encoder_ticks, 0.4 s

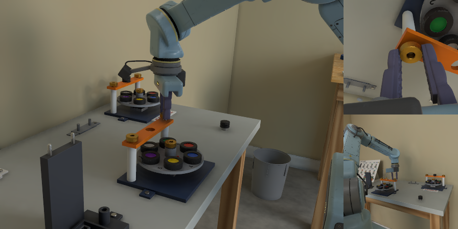R joints -55 48 -60 97 25 74 102, 563 165 113, 0 -1 -100, -62 78 -1, 22. Torso joints 506. Base. Camera 224 867 367, 39 -86 -32, -90 -43 5
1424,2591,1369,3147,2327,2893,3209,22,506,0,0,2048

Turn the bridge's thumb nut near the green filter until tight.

1424,2591,1369,3147,2329,2890,3211,34,506,0,0,2048
